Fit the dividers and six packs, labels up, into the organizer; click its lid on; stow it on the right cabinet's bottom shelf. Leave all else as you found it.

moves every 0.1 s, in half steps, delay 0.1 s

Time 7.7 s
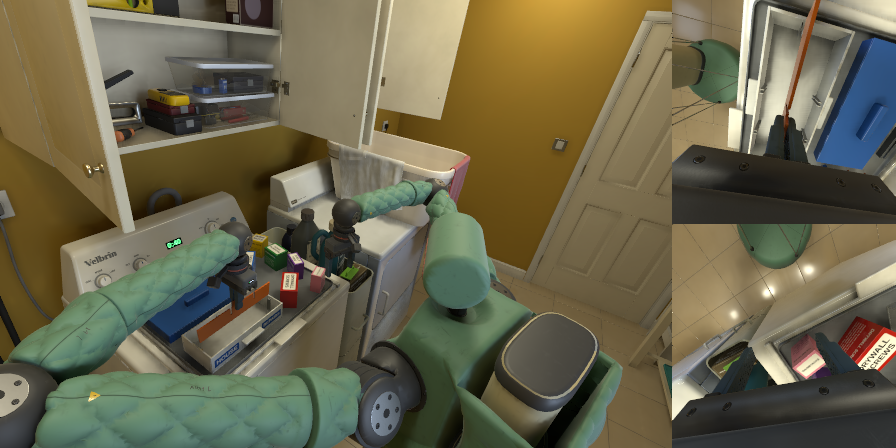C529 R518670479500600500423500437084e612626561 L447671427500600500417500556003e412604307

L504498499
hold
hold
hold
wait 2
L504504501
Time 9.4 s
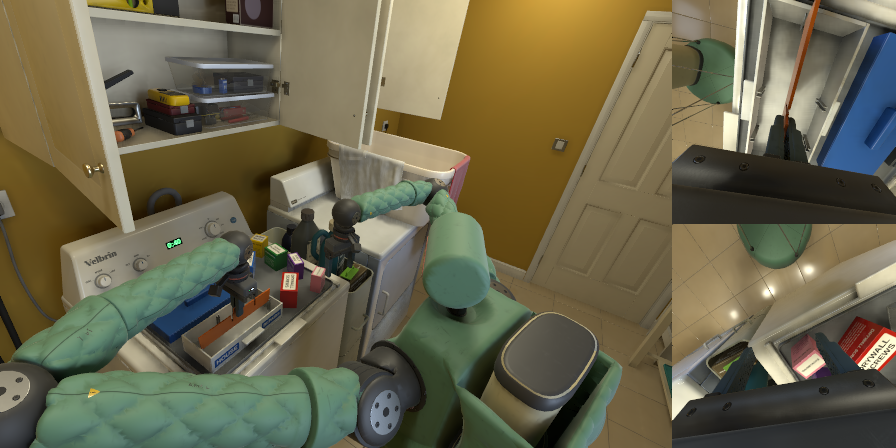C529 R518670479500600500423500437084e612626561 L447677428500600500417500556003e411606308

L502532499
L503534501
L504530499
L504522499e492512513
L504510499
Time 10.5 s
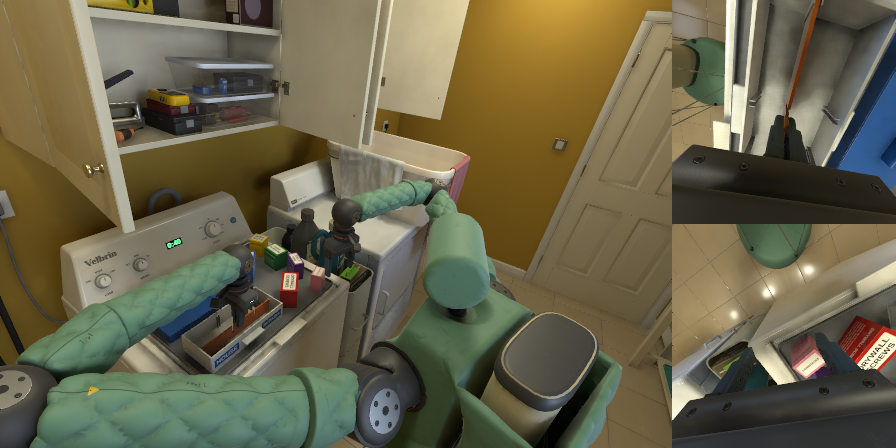C529 R516670479500600500421500439084e610625561 L447686428500600500417500556019e410608310

R422494519500532500476e443494491 L502464499
R412496520501538502500e437490489 L504442499
R408496521501538502487e435492487 L503424497
R411496523501538502500e434492484 L499418490
R409498523501538502486 L489422478
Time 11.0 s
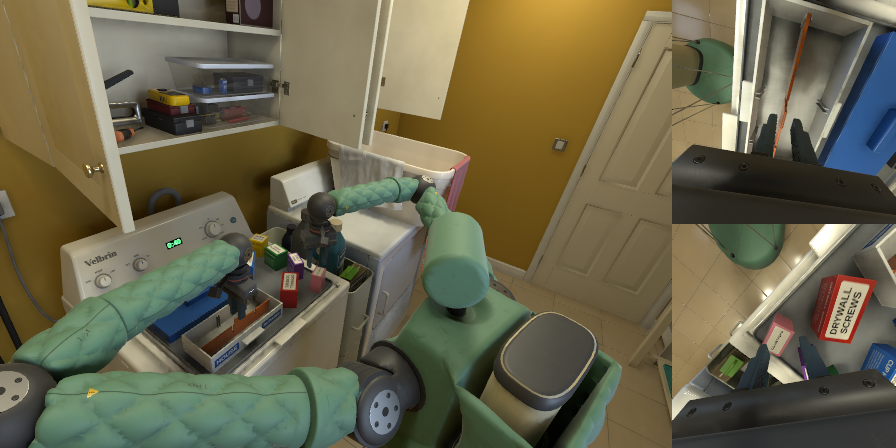C529 R494669484501600500406500466039e594622558 L447673427500600500418500557020e412605306

R410498521501538502500 L473446456
R414498520501536502500 L460466442
R445496512501522502500 L471484457e506534460
R482496504 L493494484e510488491
Le513460506
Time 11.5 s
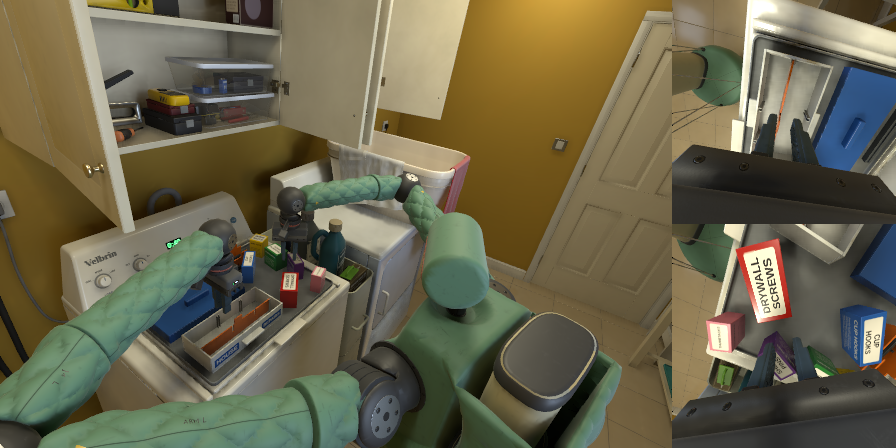C529 R474669488500600500400500492025e583621554 L439663417501600500418500557020e415611294

Le515458508
R504498501 Le516462503
L499498498e518460503
Le521452506
Le524446509
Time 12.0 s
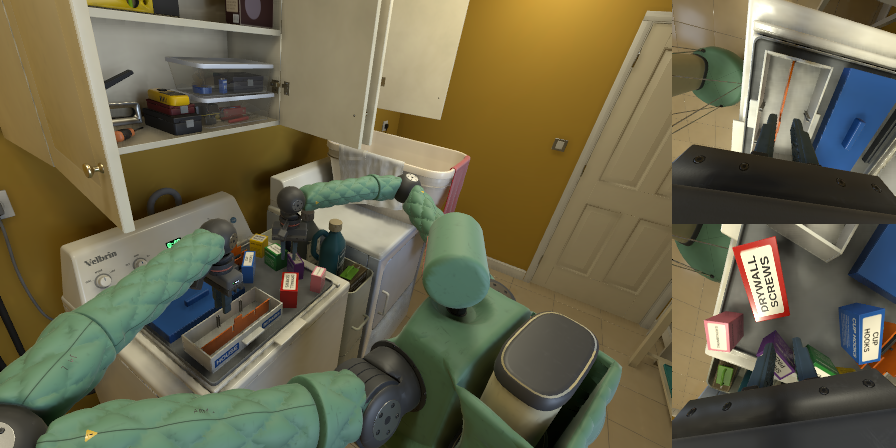C529 R475669489500600500400500492025e582621554 L440663417500600500418500557020e421600293

Le525446511
Le525446511
Le527446512
Le530444513
Le531442517
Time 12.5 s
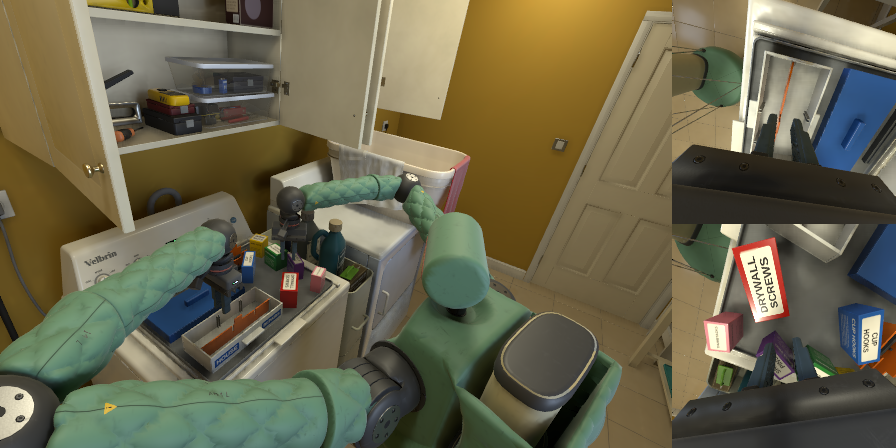C529 R475669489500600500400500492025e583621554 L440663418500600500418500557020e429586294

Le531442519
Le535442522
R502498499500502500497 Le535444522
R475496506500512500500 L485496473e523480488
R438496516500526500500 L459496438e508534441
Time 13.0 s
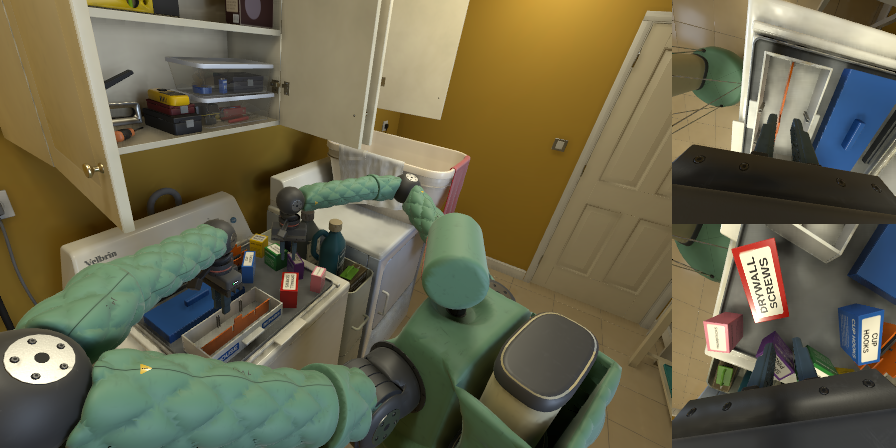C529 R474669489500600500400500494022e581621554 L440663417500600499418500557020e439574293

R411498518502534499500 L441498416e500570416
R404498516502536499500 L437498411e503574419
R408496521501538502500 L441496414e522544432
R410496527501540502500 L445494415e534530436
R414496528501538502500 L447492416e536528442
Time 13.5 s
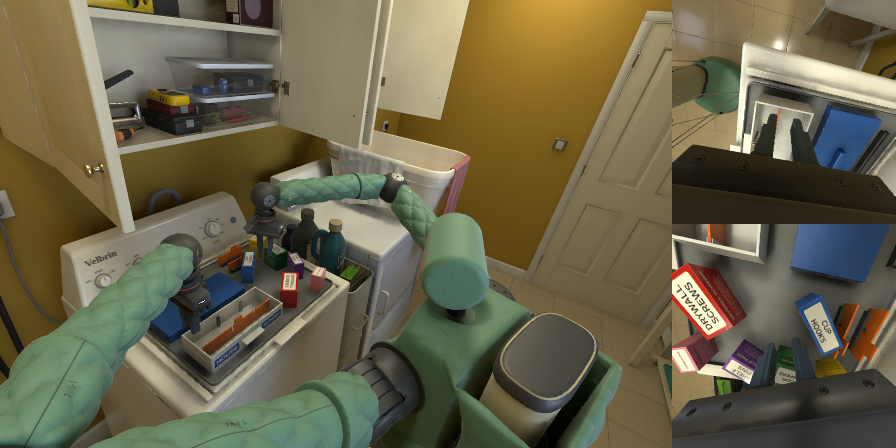C529 R450669494501600500403501526022e564619546 L423663395501600501418500557020e445590270

R413496524501536502500 L442494414e535528446
R416500519501536502500 L440496412e538518454
R425506516501534502500 L437496411e539510460
R451512512501522502500 L442496414e536506469
R478518509 L442494414e533504472
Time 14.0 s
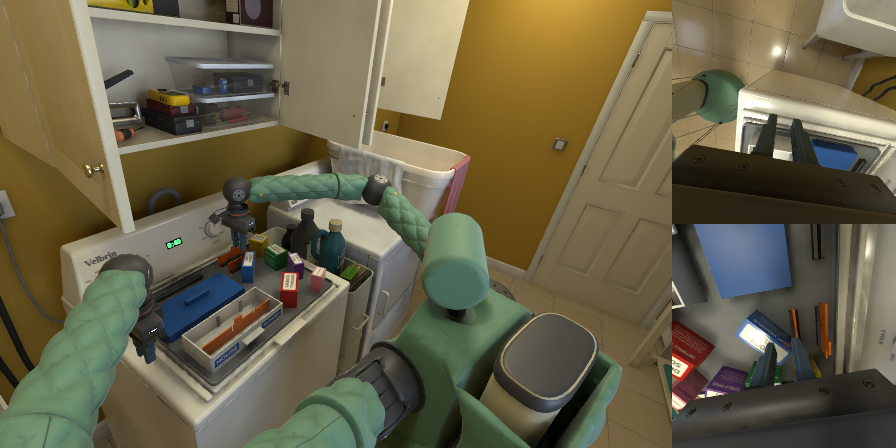C529 R428670500500600500417500555022e549620537 L407663373501600501418500557020e458594255

R497514503 L450494424e517522474
L457494434e508526479
L467498452
R502498499 L479498467
L490496482
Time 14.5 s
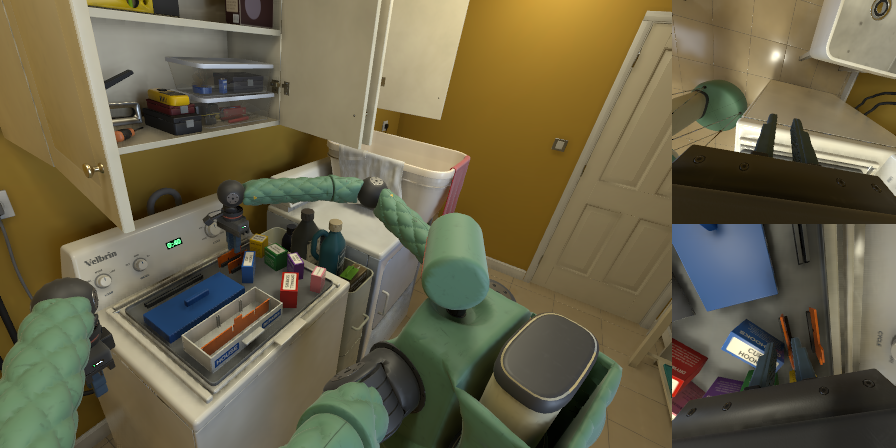C529 R426673500500600500418500557022e548621537 L395663355500600500417500556020e465597249

hold
hold
hold
hold
hold
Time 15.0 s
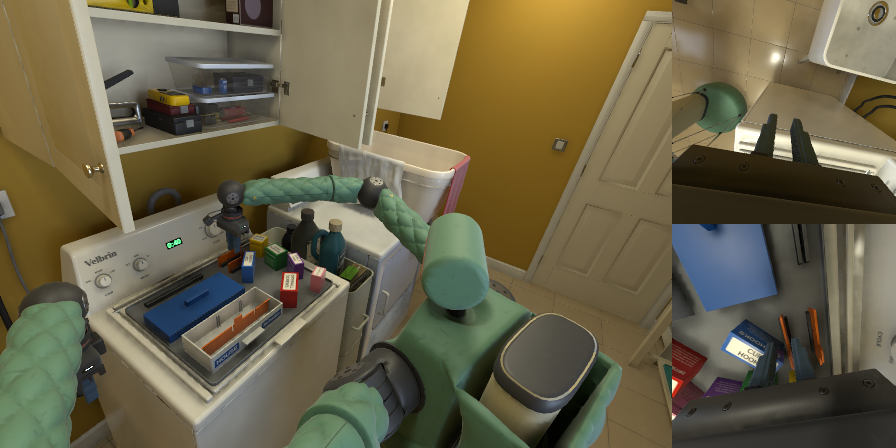C529 R426673501500600500417500556022e548621537 L394663354500600500417500556020e465597249

R502508499
R503522501
R504536501
R504542501
R504544499
R502540499
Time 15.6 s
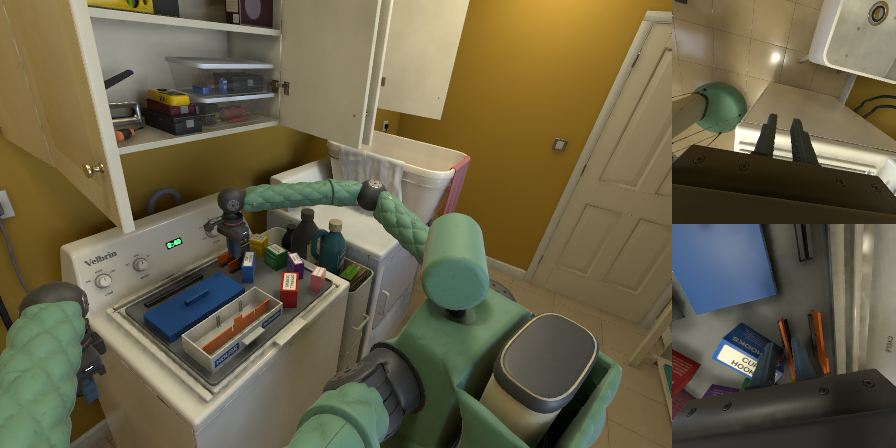C529 R426682501500600500417500557022e548626539 L394663354500600500417500557020e465597249

R502532499
R504524499
hold
R503500501
R503496501500500500478
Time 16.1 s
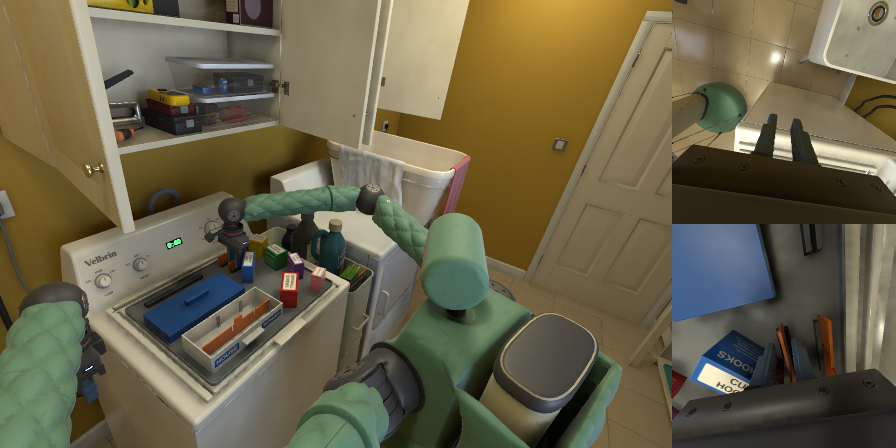C529 R426688501500600500417500556022e547629539 L394663354500600500417500557020e465597249

hold
hold
hold
R504494499
R504482499
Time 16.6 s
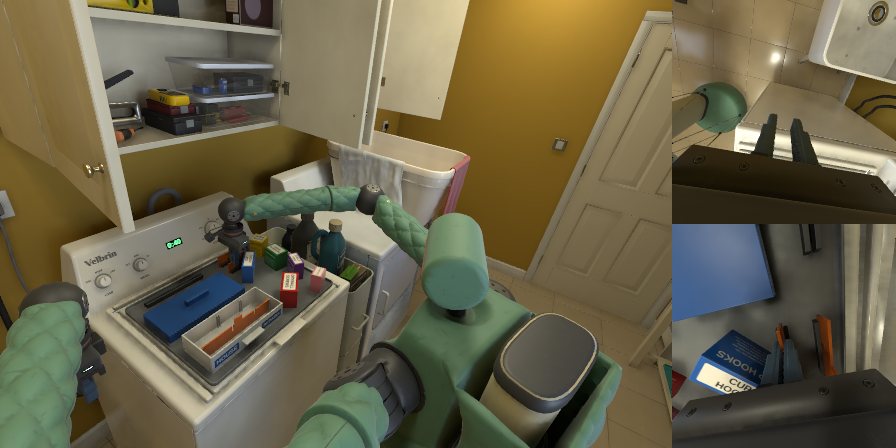C529 R426688501500600500417500556003e547629539 L394663354500600500417500557020e465597249

R504462499
R504438499
R504420499e490462482
R503416497
R506422492500498500500
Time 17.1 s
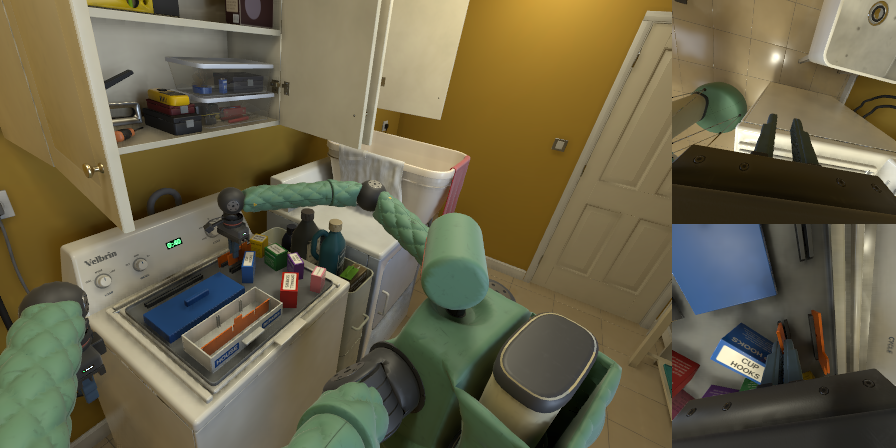C529 R426675501500600500417500556003e548620537 L394663354500600500417500557020e465597249

R509446476500486500500
R514470460500474500500
R517488444500468500500
R519494437500466500500
R521498434500464500500
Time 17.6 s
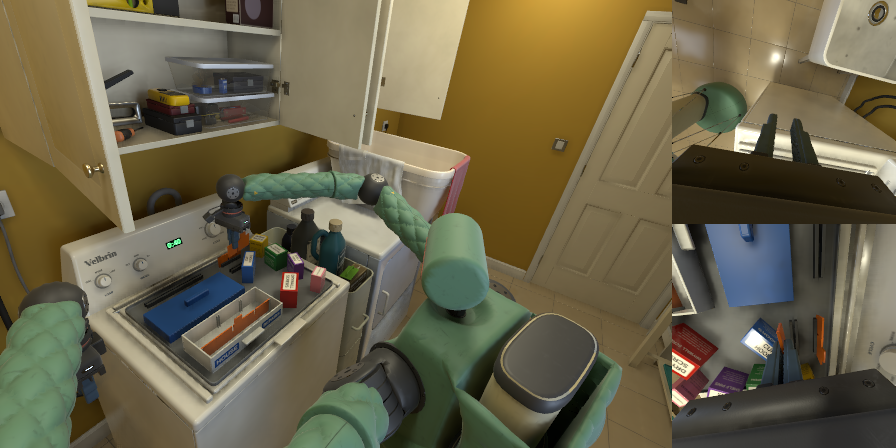C529 R428665491500600500408500540003e547617535 L394663354500600500417500557020e465597249

R521498434500464500500
R521498434500462500500
R521498436500464500500
R521498436500464500500
R521498434500464500500
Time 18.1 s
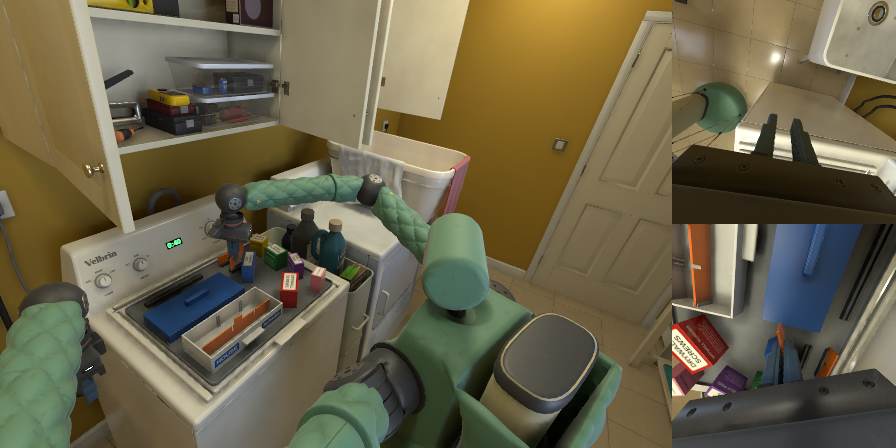C529 R433666474500600500400500507003e545618534 L394663354500600500418500557020e465597249

R521498434499462498500e475502481
R521498436499464498500
R521498434500464500500
R521498434498464501500
R523498434498464501500
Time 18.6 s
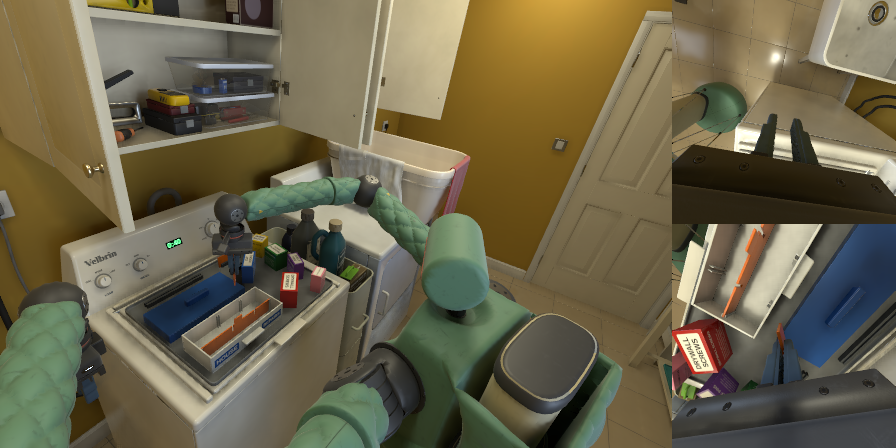C529 R438666456500600501404500473003e540618530 L394663354500600500417500557020e465597249

R523498434500464500500
R521498434500464500500
R521498434500462500500
R521498434500464500500
R521498434500464500500
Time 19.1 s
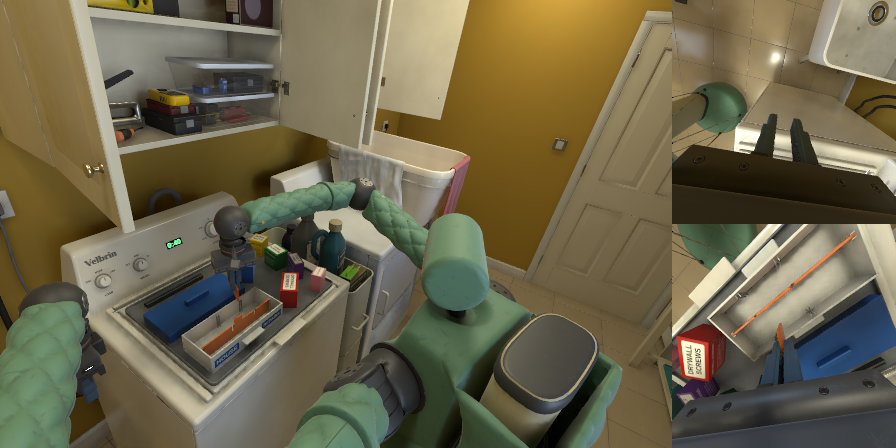C529 R443666439500600500418500442003e534619525 L394663354500600500417500557020e465597249

R521498436500464500500
R520500439500464500500
R519508448500468500500
R515518457498474501500
R510524474498486501500
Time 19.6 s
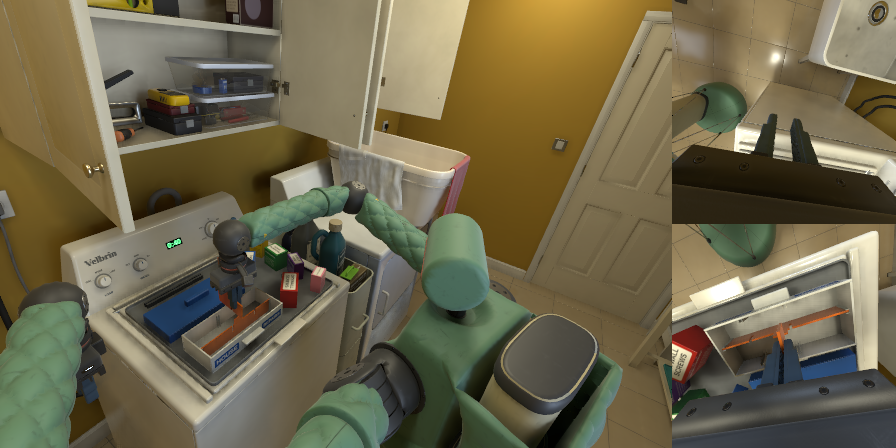C529 R447668423500600500440500420003e527622520 L394663354500600500418500557020e465597249

R505522490e486512490
R503512497
R504502499500500500500
hold
hold
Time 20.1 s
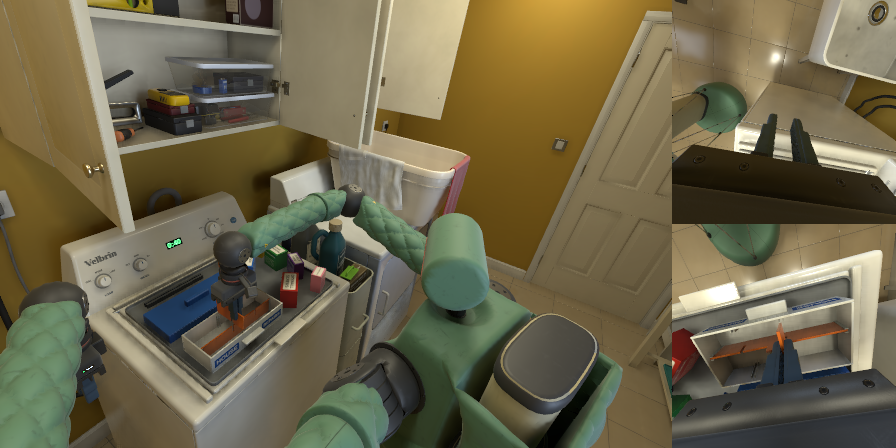C529 R448672421500600500443500418003e527623520 L394663354500600500418500557020e465597249

hold
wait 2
R502504499
R502512499
R502516499
R502516499
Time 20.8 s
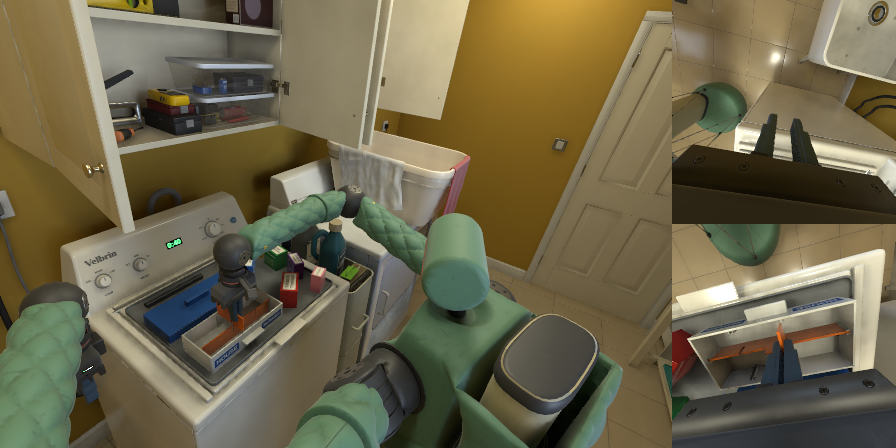C529 R448675421500600500443500418003e526624520 L394663354500600500417500557020e465597249

R502514499
R504512499
R504506501
hold
hold
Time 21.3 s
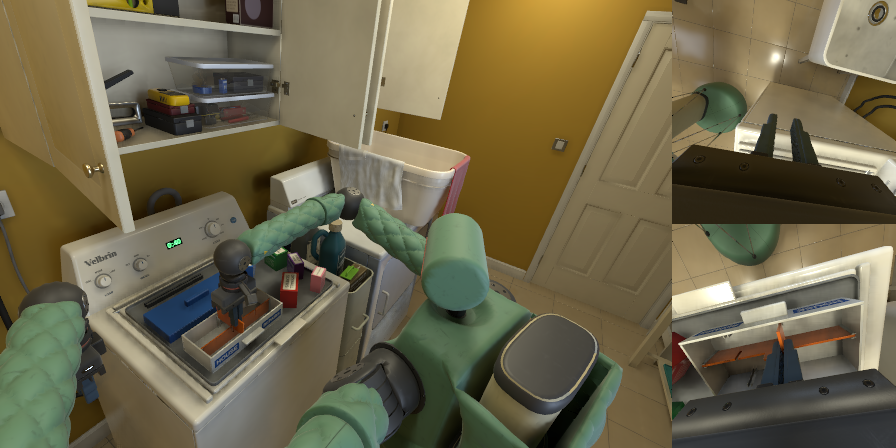C529 R448678421500600500443500418003e526626520 L394663354500600500417500557020e465597249

hold
R502510499
R502522499
R502530499
R502530499
R504530499
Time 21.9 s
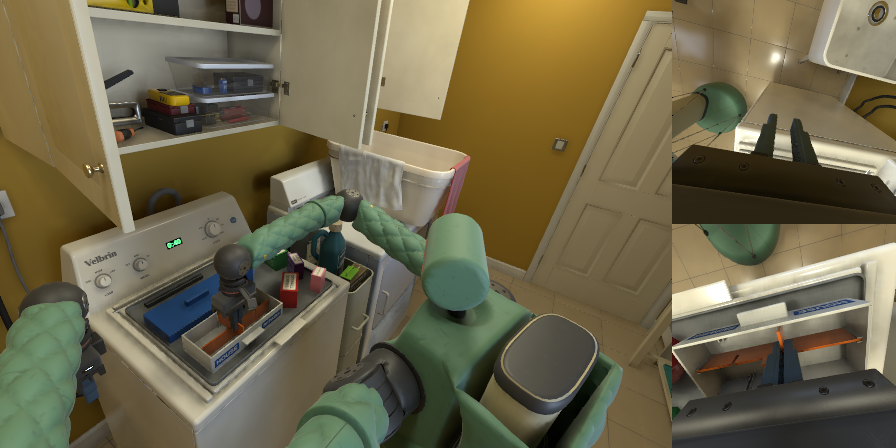C529 R447683421500600500443500418003e525629520 L394663354500600500417500557020e465597249

R504524499
R504512499
hold
hold
R503500501500500500517
hold
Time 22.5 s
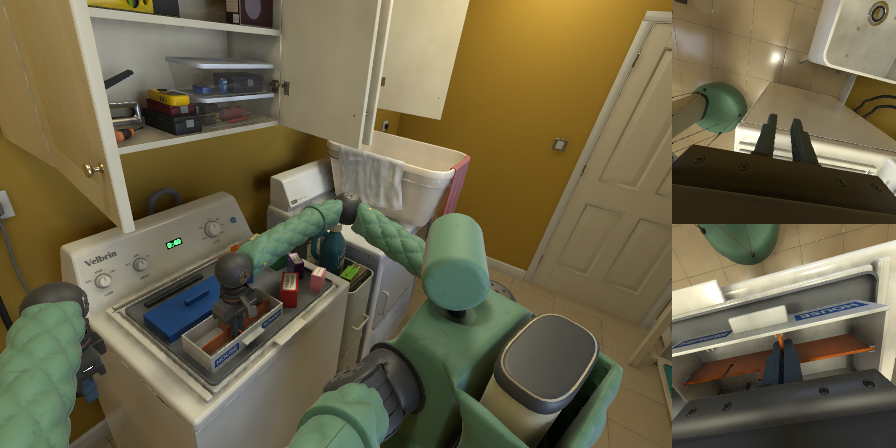C529 R448688421500600500443500418003e525631521 L394663354500600500417500557020e465597249

hold
hold
R504486499
R504470499
R502450499
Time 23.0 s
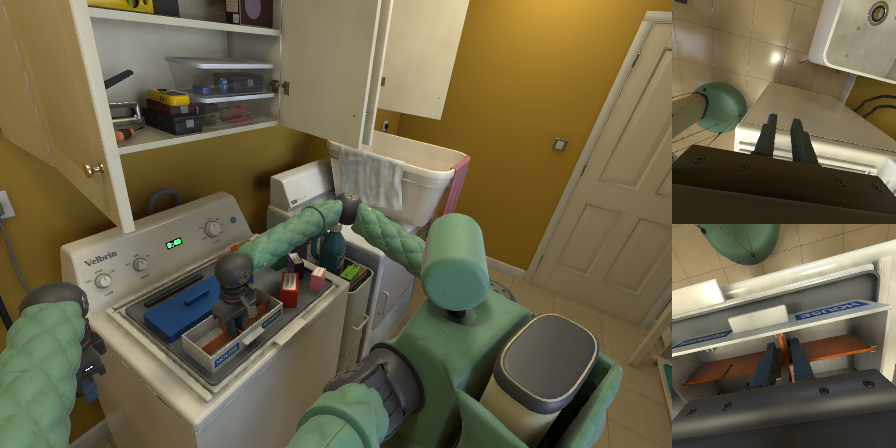C529 R448686421500600500443500418020e525630520 L394663354500600500417500557020e465597249

R503430503
R500426513500504500500
R496438527500512500500
R490458545500520500500
R485478564500530500500
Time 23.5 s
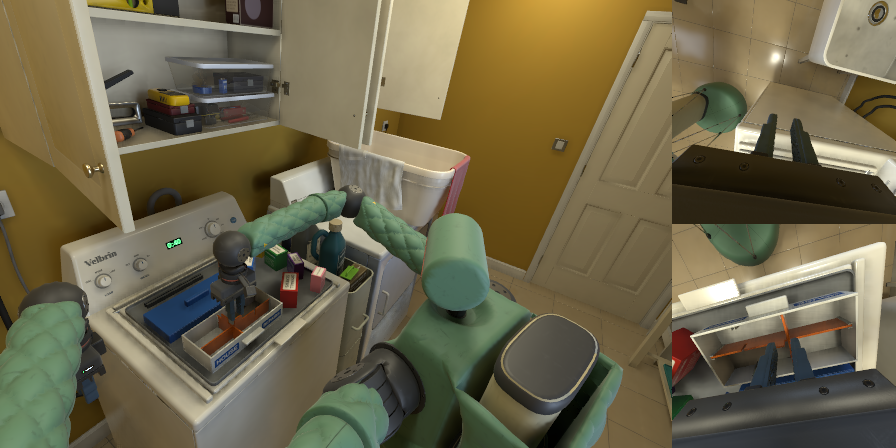C529 R446671425500600500439500421020e529623522 L394663354500600500418500557020e465597249

R484490573500534500500
R483496577501536502500e523494520
R482496580501538502500
R483496577500536500500
R481498578500536500500
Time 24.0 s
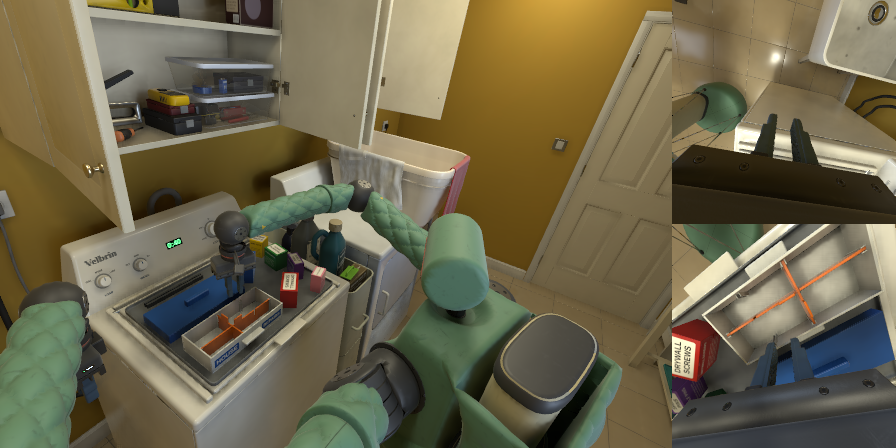C529 R441669445500600500417500445020e537621529 L394663354500600500417500556020e465597249

R480498580500538500500
R480498580500538500503
R482498580502538499500
R482496580503536501500
R483494577501536502500
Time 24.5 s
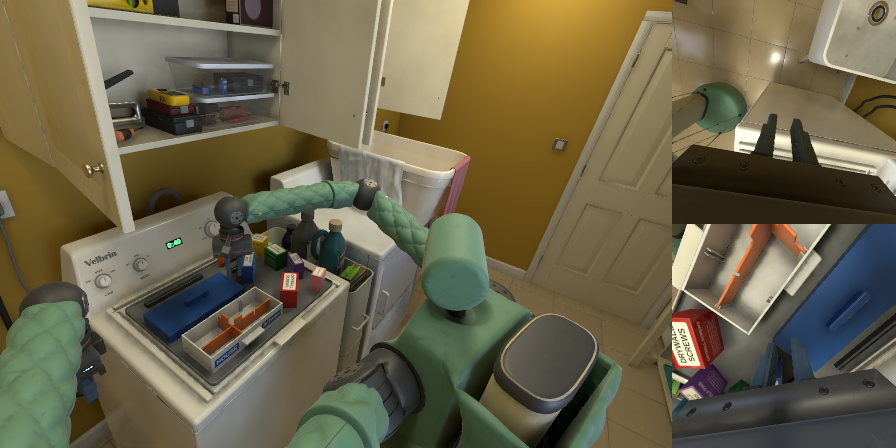C529 R435669466501600500403501477023e543621534 L394663354500600500417500556020e465597249

R483496577500536500500
R482498580500536500500
R480498580501538502500e503502503
R481498578501536502500e500498500
R483496577502536499500
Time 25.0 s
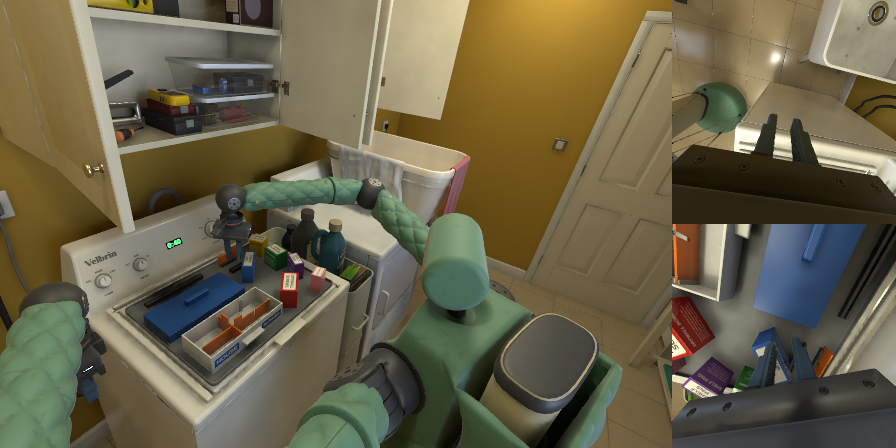C529 R429669488500600500401500511023e547621537 L394663354500600500417500557020e465597249

R482496580502536499500
R481494578501536502500
R482496580501538502500
R483500577501536502500
R486504568500532500500
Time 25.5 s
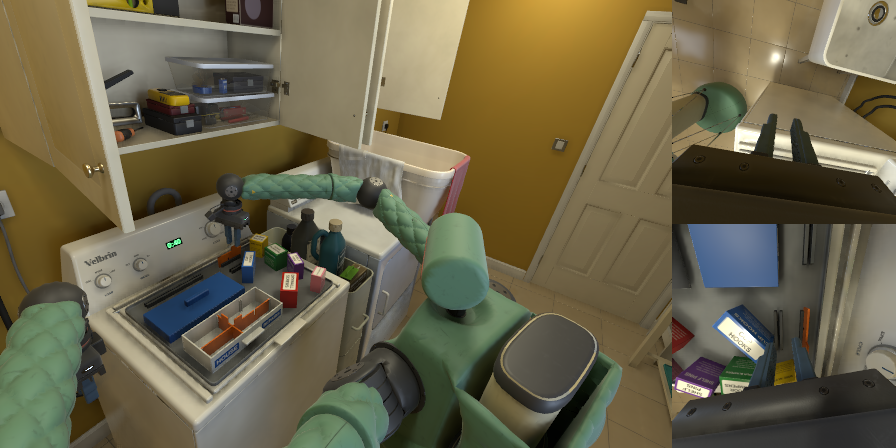C529 R423669509500600500410500544023e547622537 L394663354500600500417500556020e465597249

R489510550500526500500
R496516527
R501516508
hold
hold
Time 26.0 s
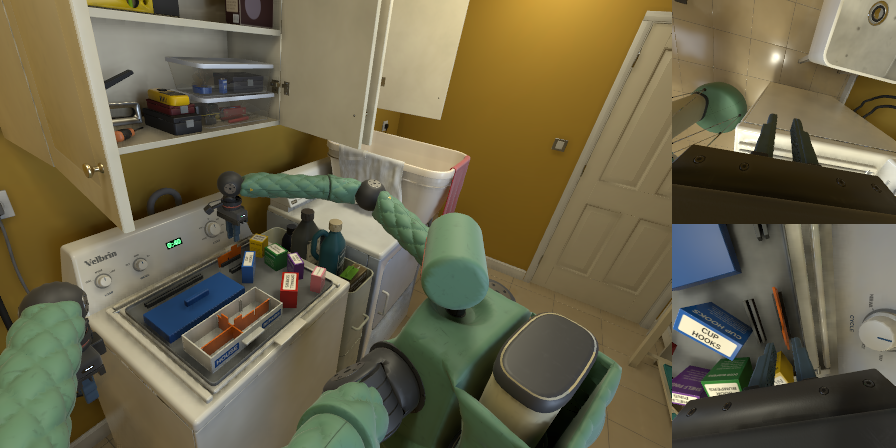C529 R421673518500600499417500556023e547624537 L394663354500600500417500556020e465597249

hold
hold
hold
R503514501
R503532501
R504546501
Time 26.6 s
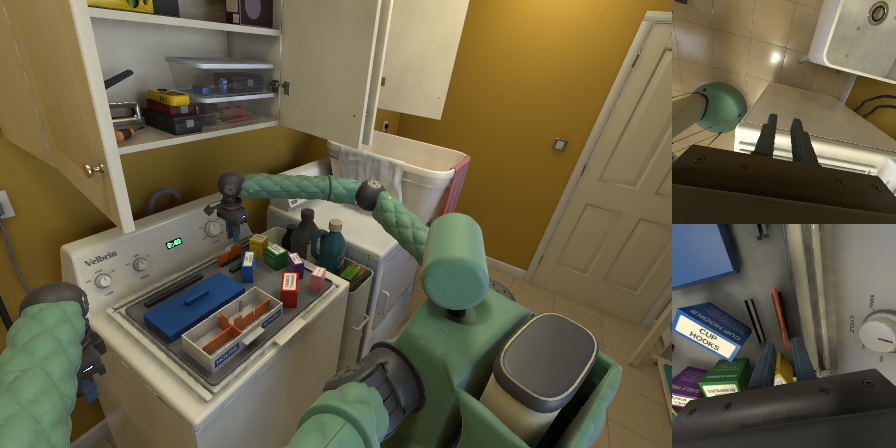C529 R421675518500600500417500556023e547626538 L394663354500600500417500557020e465597249

R504548501
R504542499
R504532499
R504516499
hold
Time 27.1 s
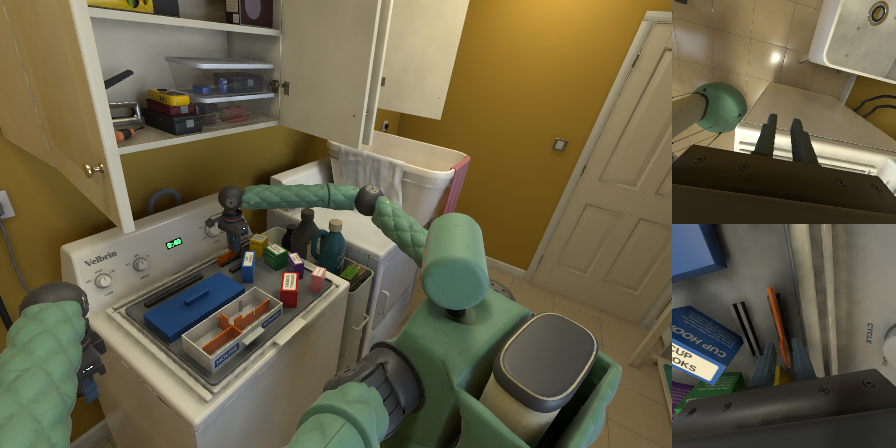C529 R421687518500600500417500556023e547631539 L394663354500600500417500556020e465597249

hold
R502496499500500500477
hold
hold
hold
hold
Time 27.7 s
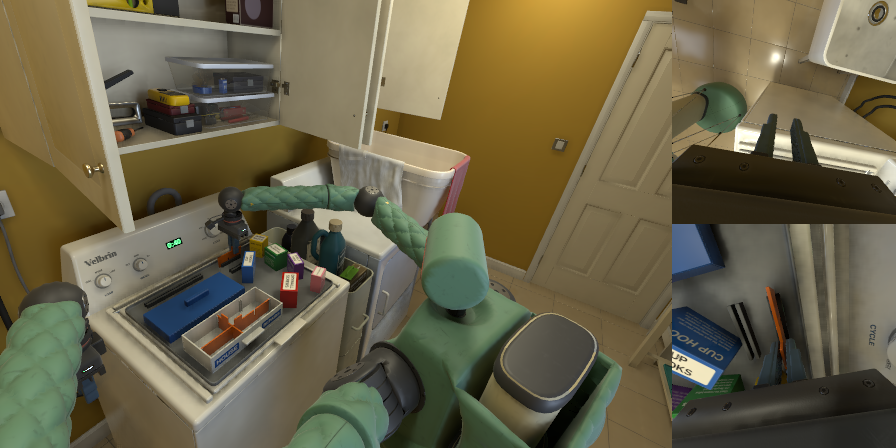C529 R421687518500600500417500556004e547631539 L394663354500600500417500557020e465597249

hold
R504488501
R504474501
R504450499
R502428499
R503416497
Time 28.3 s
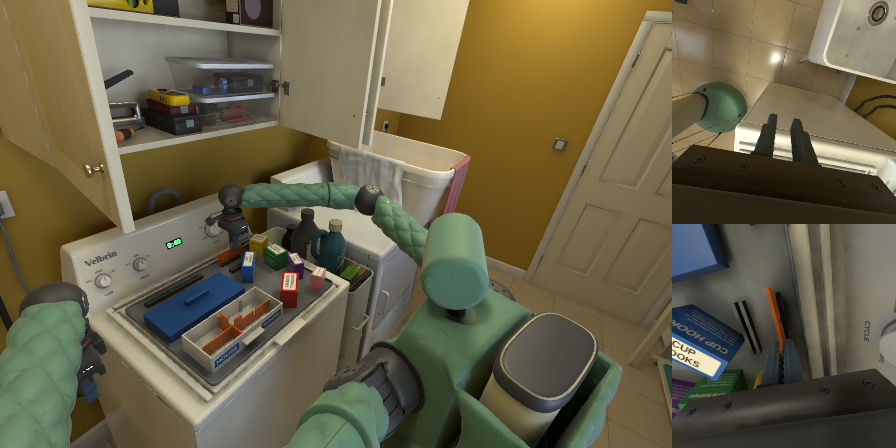C529 R421680518500600500417500556003e547627538 L394663354500600500417500556020e465597249

R504418494e487462479
R510432484500494500500
R515458470500480500500
R521480455500470500500
R524492446500466500500
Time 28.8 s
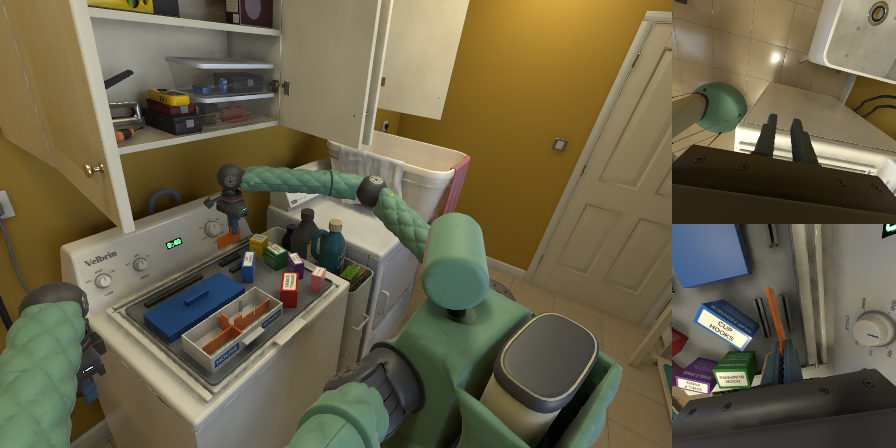C529 R423664514500600500412500548003e548619537 L394663354500600500417500557020e465597249

R526498443500464500500
R526498439500462500500
R526498439500464500500
R526498439500464500500
R525498441500464500500
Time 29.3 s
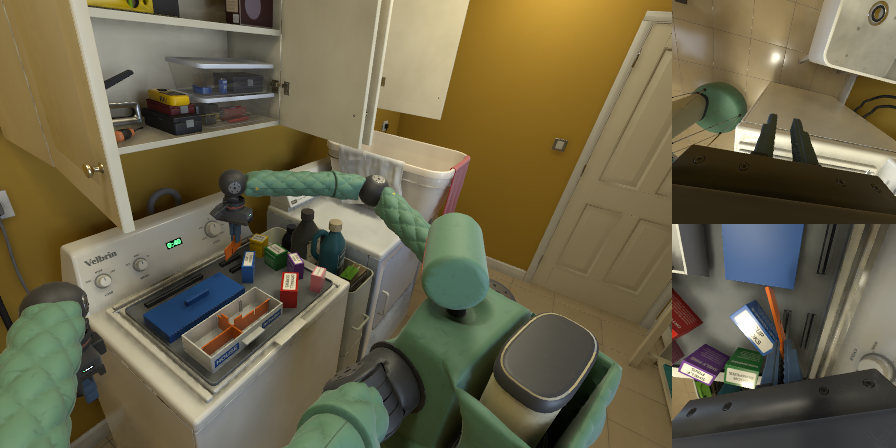C529 R429664498500600501401500517003e549619538 L394663354500600500417500557020e465597249

R525498441498464501500
R526498439498464501500
R526498439499464498500
R526498439499462498500e484502488
R526498439500464500500
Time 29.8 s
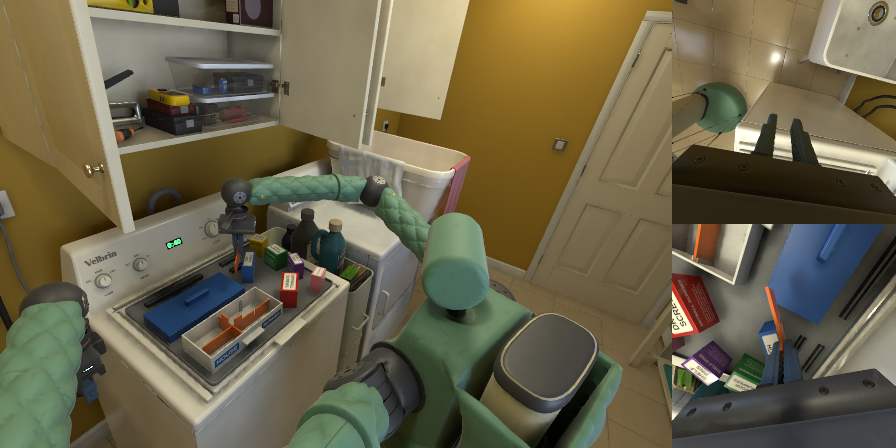C529 R435664482500600500401500483003e549620537 L394663354500600500417500557020e465597249

R525496441500464500500
R525498441500464500500
R527498441500464500500
R528498443500464500500
R525498441498464501500
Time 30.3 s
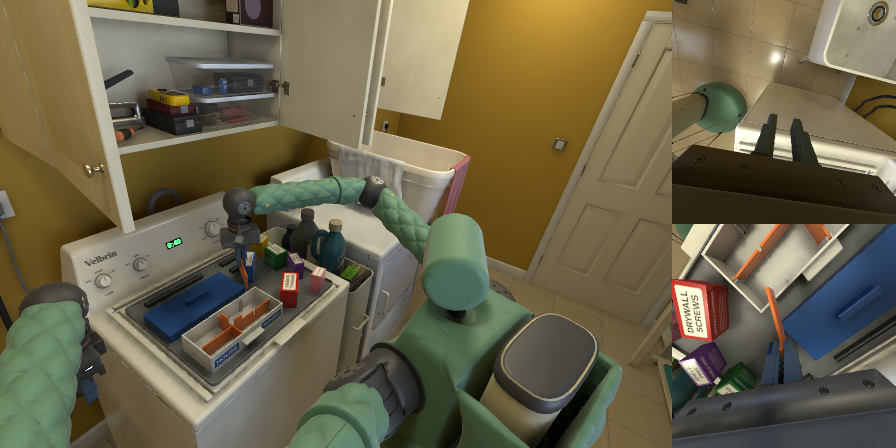C529 R441665466500600501413500451003e546620536 L394663354500600500417500557020e465597249

R524498439497464499500
R527500441499464498500
R527500441500464500500
R523504446500468500500e479506486
R521512453500470500500
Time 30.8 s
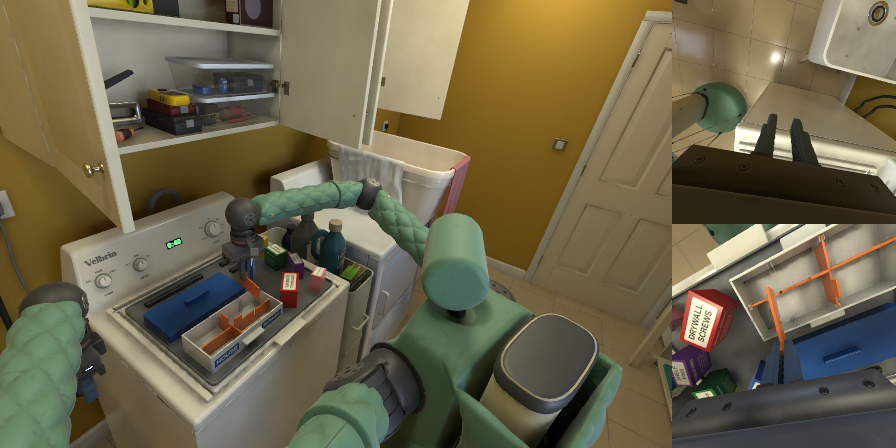C529 R447665450500600500434500425003e542622533 L394663354500600500417500557020e465597249

R517520467500480500500
R510524484
R505518496500498500500
R504508499
hold
